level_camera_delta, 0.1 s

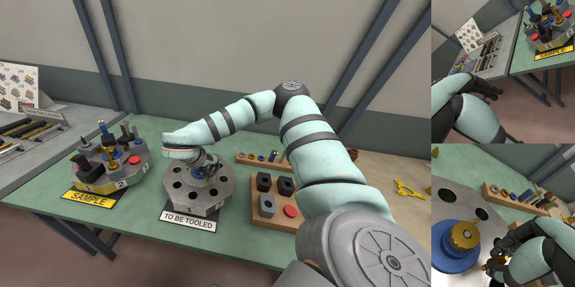R 5 397 334, 0 100 0, 84 0 54, 9, tips 13 27 104, 20 48 105, 5 49 105. L -386 166 -115, 0 100 0, 58 0 -81, 81, tips 13 10 103, 18 -89 104, 3 -90 105. Base. Head -36 31. Camera 1368, 5 61 79, 100 -8 0

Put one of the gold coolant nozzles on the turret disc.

R500501499500500500491t501509497i499495498m500494498 L500500499 B500500500
